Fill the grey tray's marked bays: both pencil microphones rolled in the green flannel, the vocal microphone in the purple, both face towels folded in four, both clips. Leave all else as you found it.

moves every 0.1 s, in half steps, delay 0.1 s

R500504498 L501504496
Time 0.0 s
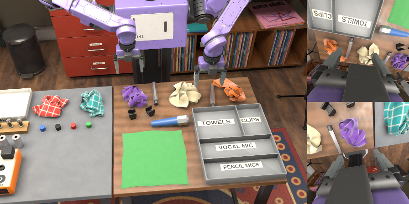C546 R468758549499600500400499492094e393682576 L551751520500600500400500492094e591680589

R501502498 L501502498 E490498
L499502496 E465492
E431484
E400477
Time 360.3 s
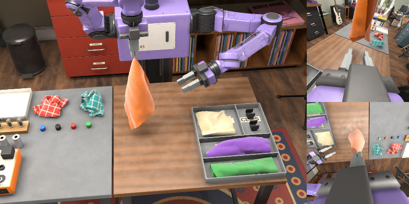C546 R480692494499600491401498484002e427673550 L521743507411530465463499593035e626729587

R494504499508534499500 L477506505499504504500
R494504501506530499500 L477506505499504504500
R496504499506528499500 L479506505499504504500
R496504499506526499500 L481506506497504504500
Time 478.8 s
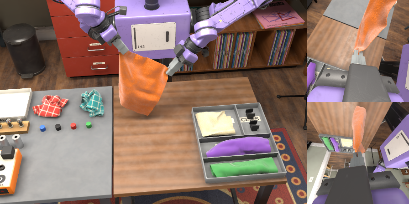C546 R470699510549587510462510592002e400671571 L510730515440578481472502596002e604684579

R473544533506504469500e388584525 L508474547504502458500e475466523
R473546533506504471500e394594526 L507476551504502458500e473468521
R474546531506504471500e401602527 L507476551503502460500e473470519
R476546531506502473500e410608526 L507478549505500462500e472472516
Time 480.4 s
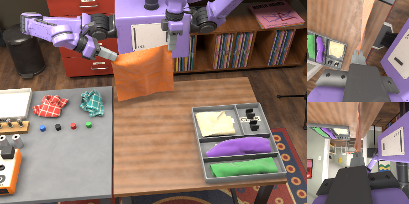C546 R458718525581557513473517595002e364715576 L513718537492599487477511597002e591673580

hold
hold
hold
hold
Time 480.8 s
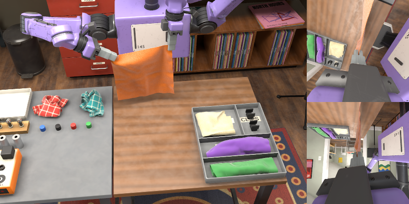C546 R458718525581557513473517595002e364715576 L513718537492599487477511597002e591673580

hold
hold
hold
hold
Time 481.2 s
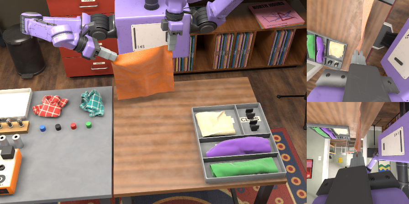C546 R458718525581557513473517595002e364715576 L513718537492599487477511597002e591673580

hold
hold
hold
hold
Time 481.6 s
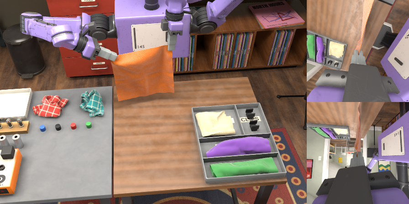C546 R458718525581557513473517595002e364715576 L513718537492599487477511597002e591673580

hold
hold
hold
hold
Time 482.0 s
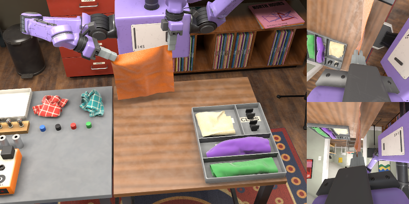C546 R458718525581557513473517595002e364715576 L513718537492599487477511597002e591673580

hold
hold
hold
hold
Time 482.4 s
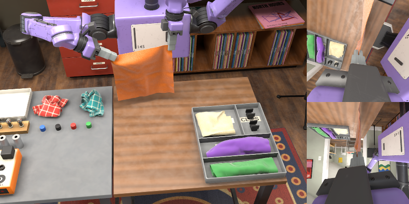C546 R458718525581557513473517595002e364715576 L513718537492599487477511597002e591673580

hold
hold
hold
hold
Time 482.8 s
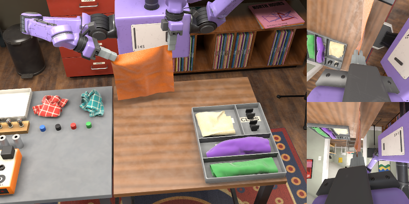C546 R458718525581557513473517595002e364715576 L513718537492599487477511597002e591673580

hold
hold
hold
hold
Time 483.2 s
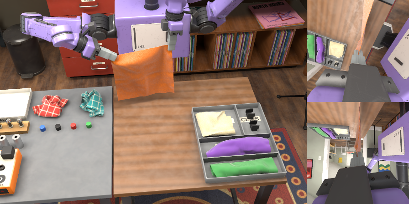C546 R458718525581557513473517595002e364715576 L513718537492599487477511597002e591673580

hold
hold
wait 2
R503510494 L501510496
R503520490 L501520492e508506497
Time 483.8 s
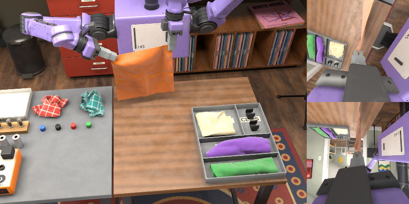C546 R458718525581557513473517595002e364715576 L513718537492599487477511597002e591673580

R504534484e494530501 L504534486e514516484
R503544478e494534499 L505546480502502498500e517520480
R504552472e494534499 L507552477e514518484
R504552470 L508552473
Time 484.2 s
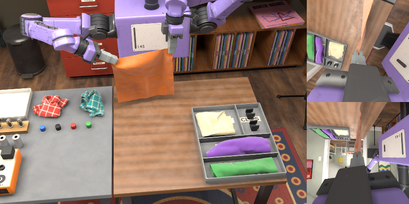C546 R459723523581557513473517595002e363717575 L513723535492599487477511597002e593676576

R506548469498500500500 L508548471
R507542467 L509542467498500500500
R509538461496502499500 L509538463
R510536457 L510536457496500499500
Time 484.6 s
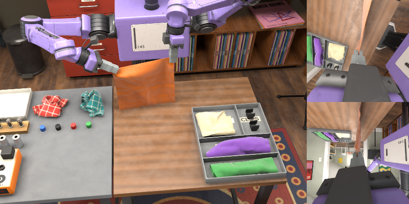C546 R459731518581557513473518595002e364718573 L514731531493599488478510597002e594679572

R511536451496502499500 L510534453494500499500
R511534447496500499500 L511532449
R511532445494500497500 L511532445494500499500
R514532443 L511532445494500499500
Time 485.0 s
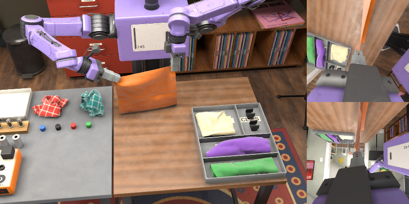C546 R461736511581557511473520594002e366714569 L516736524493599486478513597002e594681569

R512532443494502499500 L511532445494500499500
R511532445494502499500 L511532445494500499500
R511532445494500499500 L511532447494500499500
R511532447494500499500 L511532447494500499500
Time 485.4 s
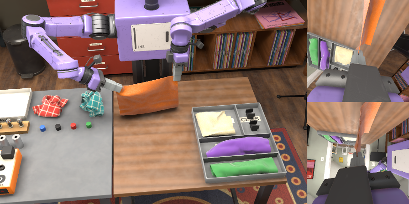C546 R463741503582557510473522594002e369711563 L518741516494598483478515596002e593683565

R511534447494500499500 L513532447494500499500
R511534447494502499500 L513534449494500499500
R511534447494502499500 L511534449494500499500
R511534447 L511534449494500499500
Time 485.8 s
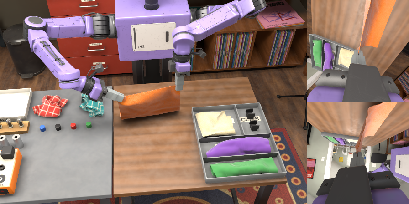C546 R465747494582556508473526593002e373710556 L520747506494598480478519596002e593686561

R511534447494500499500 L511534449494500499500
R511534447494500497500 L511532449494500499500
R511532449494502497500 L511532449494500497500e502512488
R509532449494502499500 L511530449494500497500
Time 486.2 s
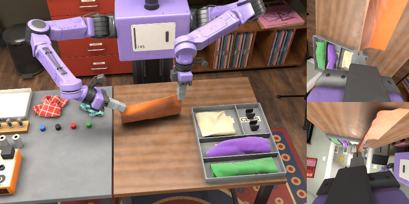C546 R467752486583556506473529592002e378710550 L522752498495597477479522595002e592688558

R509530449494502499500 L511530451494500499500
R511528451494500499500 L511528451494500499500
R511528451494500499500 L511528451494500499500
R511528449494500499500 L511528451492500499500
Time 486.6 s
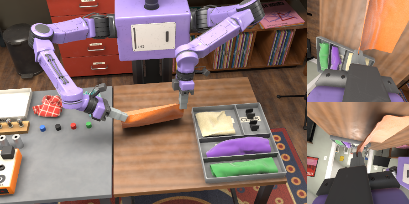C546 R469756478583555504474532591002e382711544 L524757490495596474479525595002e591692554

R509528447494502499500 L511528449
R511528445494502499500 L511528447494500499500
R511528445494502499500 L513528445494500499500e499514490
R511528445494500497500 L511526447492500499500e499514490
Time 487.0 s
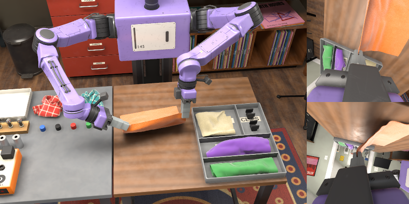C546 R471761470584555502474536590002e388713539 L526761482496596471479528594002e589695551

R509528447494500497500 L511526451
R509524451494500499500 L510522453494500499500
R508522457496502499500 L510520459494500497500
R507518463496502499500 L509518465
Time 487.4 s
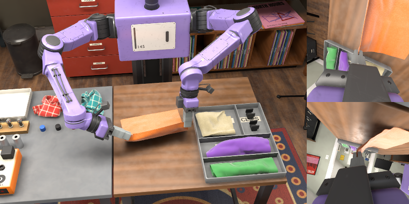C546 R472765461584554501474539589002e394717533 L527765474497595467479531593002e588698547

R506514473 L506514473496500499500
R503510478 L503510480
R502508486498500500500 L502508488
hold
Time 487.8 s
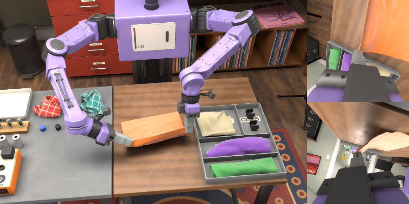C546 R474767457584554499475540588002e397719530 L529767469497594465479533592002e586700546

hold
L501502496
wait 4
R499504494
hold
hold
hold
R498504498 L500502500
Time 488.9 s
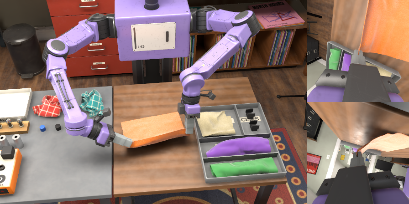C546 R474767456584554499475541588002e398720530 L529767469497594465479534592002e586700545

R498504502 L498502502
R497504508500500502500 L497502508498500500500
R496502514497500504500e464484525 L496504514
R495502520 L495504522496500499500
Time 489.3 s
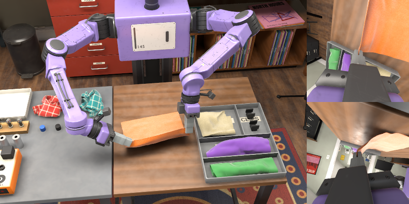C546 R473767457584554499475541588002e397719531 L528767470497593465479534592002e587700546

R495500524497502504500 L495504525
R492502527497502504500 L494504529496500497500e519482523
R492502529497502504500 L494504531496500497500
R494502531497502504500 L493504533496500497500
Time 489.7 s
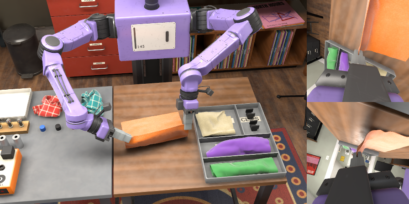C546 R472767462583556497475542587002e392717534 L528768475498593463480536591002e588698548

R493502533497502506500 L493504533496500499500
R493502535497502506500 L491506533496500499500
R491502533497502506500 L491506533496500499500
R492502531497502504500 L494506531494500499500
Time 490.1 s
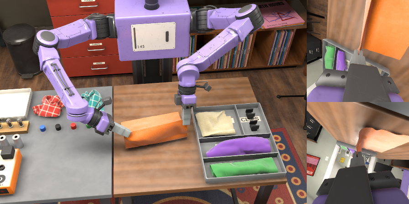C546 R471767468581558495475543587002e387715538 L526768481498592460480539590002e590696550

R494504529497500504500 L494506531
R494506529497500506500 L494508529496500499500
R494508529497502506500 L494510529496500499500
R492512529497502506500 L494512527494500497500e508486517
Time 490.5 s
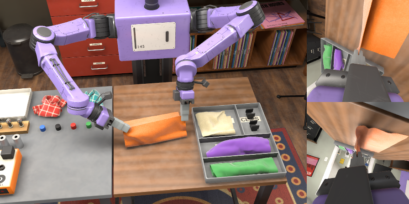C546 R470767474580560493474544586002e383713543 L525768487499590457480541589002e591694553

R492514529497502506500 L494514527494500497500
R492516527497502506500 L492516527494500497500
R494520527497502506500 L494518527494500499500
R494522529497502506500 L494520527494500499500
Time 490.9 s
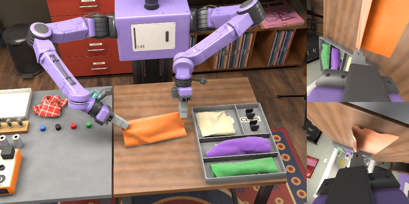C546 R469769480577563491474544586002e380711547 L524770492500589454480545587002e592693554

R494522529497502504500e469504538 L494520527494500499500
R492522529497502506500 L494520527494500499500
R492522527497502506500 L492520527494500499500
R492522527497502506500 L492520527494500499500
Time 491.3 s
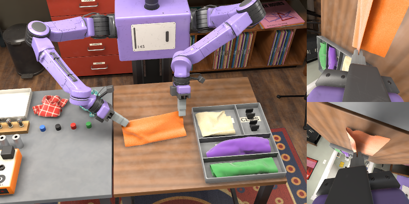C546 R467772485576565489474545585002e377712551 L523773497500587451480548585002e592692555

R494522529497502506500 L494520527494500497500
R492520529495504505500 L494518527492500497500
R492520529495504507500 L494518527492500497500
R492520527495504507500 L494518527492500499500e493488507
